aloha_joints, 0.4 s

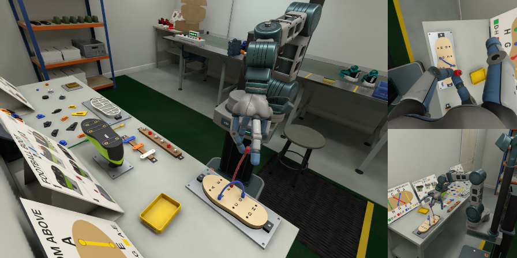R joints -74 85 -4 117 -22 48 68, 495 179 235, 32 18 -93, 50 -87 0, 0, tips 0 -8 158, 102 0 154, 0 10 159, -102 0 153. Torso joints 577. Base. Camera 982 288 609, -70 -43 -57, -56 82 7
[-1.293, 1.484, -0.078, 2.034, -0.376, 0.844, 1.180, 0.00, 0.000, -0.008, 0.158, 0.102, 0.000, 0.154, 0.000, 0.010, 0.159, -0.102, 0.000, 0.153, 0.577, 0.000, 0.000, 0.000]

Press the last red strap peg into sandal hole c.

[-1.293, 1.485, -0.078, 2.034, -0.377, 0.844, 1.180, 0.19, 0.000, -0.025, 0.157, 0.122, 0.000, 0.140, 0.000, 0.025, 0.158, -0.124, 0.000, 0.138, 0.577, 0.000, 0.000, 0.000]
